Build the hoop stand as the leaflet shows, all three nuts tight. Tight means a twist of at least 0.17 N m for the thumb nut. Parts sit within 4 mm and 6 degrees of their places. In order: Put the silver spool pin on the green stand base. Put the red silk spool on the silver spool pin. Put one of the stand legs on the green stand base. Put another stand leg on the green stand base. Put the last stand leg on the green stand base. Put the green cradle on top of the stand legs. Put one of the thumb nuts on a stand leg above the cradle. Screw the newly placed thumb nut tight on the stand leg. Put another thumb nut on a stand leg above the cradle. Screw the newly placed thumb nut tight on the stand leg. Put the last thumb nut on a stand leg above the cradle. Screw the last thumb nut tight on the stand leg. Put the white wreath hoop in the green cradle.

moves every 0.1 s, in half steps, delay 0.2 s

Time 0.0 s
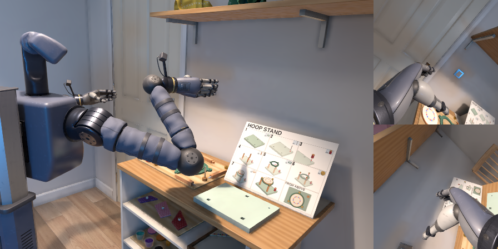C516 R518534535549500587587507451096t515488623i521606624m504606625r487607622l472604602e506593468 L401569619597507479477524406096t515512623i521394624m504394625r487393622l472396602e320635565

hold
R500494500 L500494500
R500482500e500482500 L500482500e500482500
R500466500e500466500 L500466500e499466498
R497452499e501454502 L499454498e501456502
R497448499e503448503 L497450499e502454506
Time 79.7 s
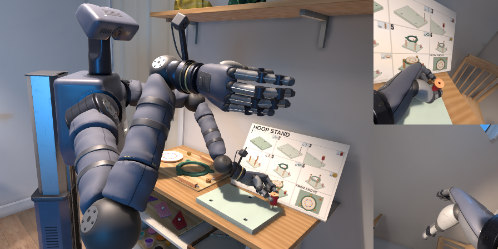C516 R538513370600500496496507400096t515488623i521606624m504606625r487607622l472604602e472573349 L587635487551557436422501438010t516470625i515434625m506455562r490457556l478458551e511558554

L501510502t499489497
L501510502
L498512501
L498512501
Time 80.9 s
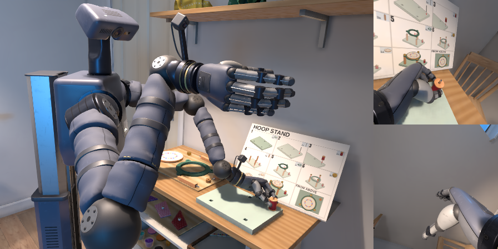C516 R538513370600500496496507400096t515488623i521606624m504606625r487607622l472604602e472573349 L587640488552557436422501438010t515470624i515434625m506455562r490457556l478458551e511562553

L496490506t500503500i500498500
L492480512497498499500t500503500i500497500
L486474519492496501500t500506500i500495500m500500502r500501501l500501501
L484474524481494506500i500497500m500501506r500501502
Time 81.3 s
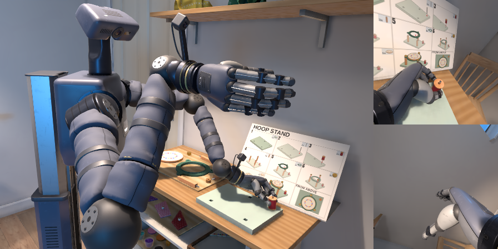C516 R538513370600500496496507400096t515488623i521606624m504606625r487607622l472604602e472573349 L586638489552557436422501438013t515472625i515432625m506455562r490457556l478458551e511561554

L483478527472490510500i500499500m500500507r500502506l501502505
L481486527462486514500m500500506r500501504l501501504
L481492527454484515500m500500506r500501506
L481494527451482516500m500500502r500501505l500500502
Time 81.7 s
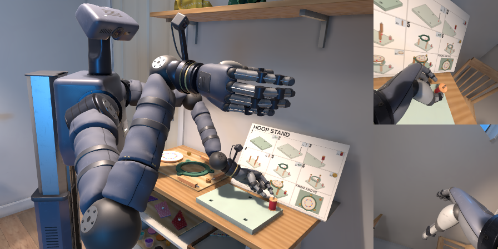C516 R538513370600500496496507400096t515488623i521606624m504606625r487607622l472604602e472573349 L582633494553549431426486434020t515477625i515429625m506456569r490459560l478460554e509559563

L481494527451482516500m500500502
L483494527451482516500m500500502l500500502
L481496527451480516500r500500501
L480496526453478518500l501500502
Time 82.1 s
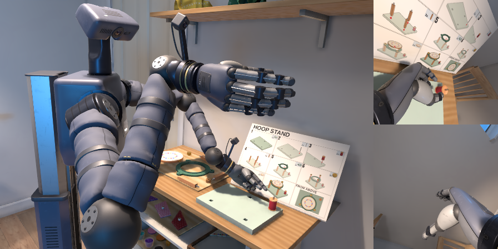C516 R538513370600500496496507400096t515488623i521606624m504606625r487607622l472604602e472573349 L578631500559528424439453436020t515477625i515429625m507456572r490460565l478461557e502563574

L480496524453478518500
L480498526454478519500
L480498526456478519500l500500501
L481498523456478519500
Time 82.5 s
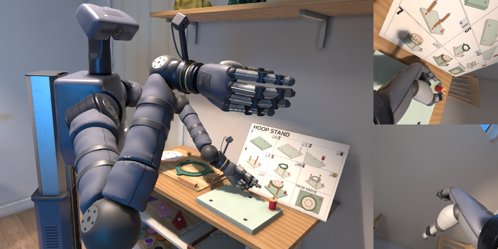C516 R538513370600500496496507400096t515488623i521606624m504606625r487607622l472604602e472573349 L574629506570508429460422452020t515477625i515429625m507456574r490460566l479461559e493570585

L480500524454478519500
L480498524456476519500
L481498521456474519500
L481498521457474520500
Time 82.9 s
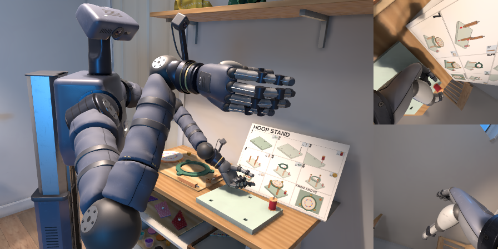C516 R538513370600500496496507400096t515488623i521606624m504606625r487607622l472604602e472573349 L570628511580497440477406474020t515477625i515429625m507456574r490460566l478461559e487573590

L479498522457474520500
L481496523458474520500
L481496521458474520500
L481496521458472520500
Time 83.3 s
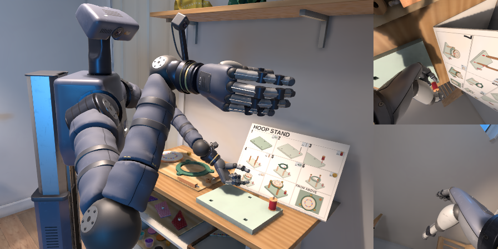C516 R538513370600500496496507400096t515488623i521606624m504606625r487607622l472604602e472573349 L566628517591494459495400504020t515477625i515429625m507456574r490460566l478461559e480577594

L481498521459472521500
L481498523459472521500
L481498523458470520500
L481498523460470519500
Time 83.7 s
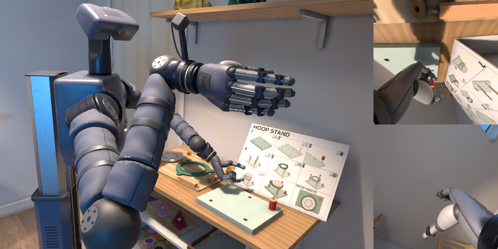C516 R538513370600500496496507400096t515488623i521606624m504606625r487607622l472604602e472573349 L563627522598500481507407535020t515477625i515429625m507456574r490460566l478461559e474580598

L483496522461468521500
L483496522461468521500
L483498522461468521500
L484498524461468521500
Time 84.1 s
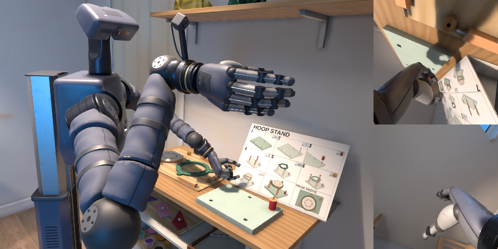C516 R538513370600500496496507400096t515488623i521606624m504606625r487607622l472604602e472573349 L559627528599513503508423564020t515477625i515429625m507456574r490460566l478461559e468581601

L484498524463466520500
L482498525465466519500
L484498524465464519500
L485498526465464519500
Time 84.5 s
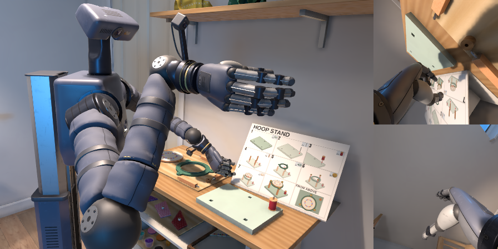C516 R538513370600500496496507400096t515488623i521606624m504606625r487607622l472604602e472573349 L555627534592532521499446584020t515477625i515429625m507456574r490460566l478461559e462582603

L485500526465464519500
L485500526465462519500
L485500526464462517500
L484502529468460516500
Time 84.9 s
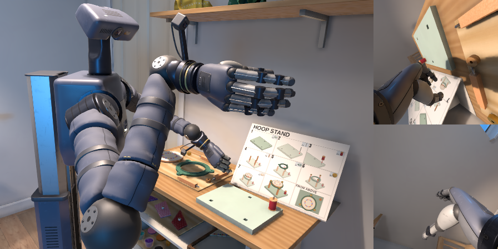C516 R538513370600500496496507400096t515488623i521606624m504606625r487607622l472604602e472573349 L550628541576555535478472593020t515477625i515429625m507456574r490460566l478461559e457583605

L484504529468460518500
L486506528468460518500
L486508530470458517500
L488514529474460515500
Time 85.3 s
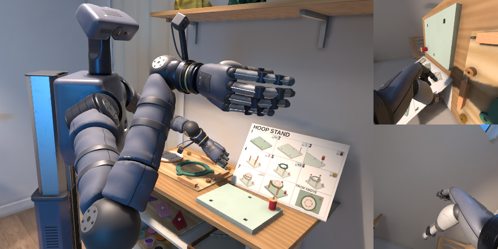C516 R538513370600500496496507400096t515488623i521606624m504606625r487607622l472604602e472573349 L546629547559571538455489589020t515477625i515429625m507456574r490460566l478461559e453583605

L489518526478466514500
L494524522482474510500
L499530518488484507500
L502528510494492502500
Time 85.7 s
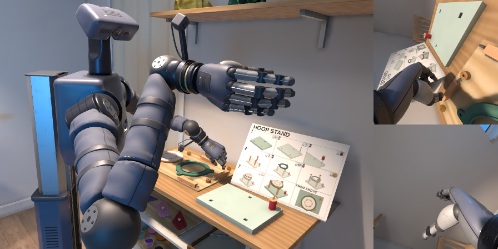C516 R538513370600500496496507400096t515488623i521606624m504606625r487607622l472604602e472573349 L543633553539584537433499574020t515477625i515429625m507456574r490460566l478461559e450584606

L502524504498498501500
hold
L500504500
hold
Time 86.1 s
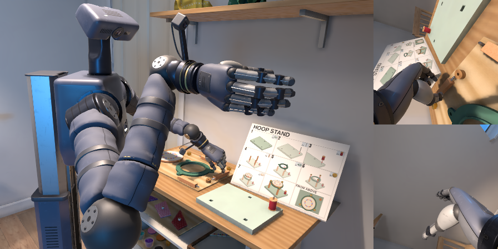C516 R538513370600500496496507400096t515488623i521606624m504606625r487607622l472604602e472573349 L543639555535587535429500570020t515477625i515429625m507456574r490460566l478461559e449586605

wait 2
L505510502t500494500i500505500
L509522505
L508528508t500494500i500505500
L508526508t500495500i500505500
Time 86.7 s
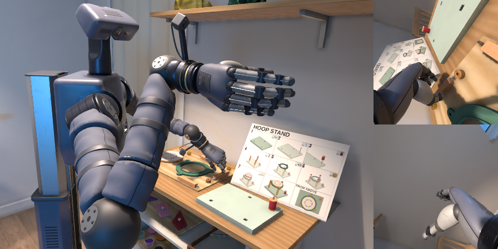C516 R538513370600500496496507400096t515488623i521606624m504606625r487607622l472604602e472573349 L544641555535587535429500571016t515475625i515431625m507456574r490460566l478461559e449587605

L504520505t500495500i500505500
L502514504t500495500i500505500
Lt500495500i501505500
Lt501496499i501504499
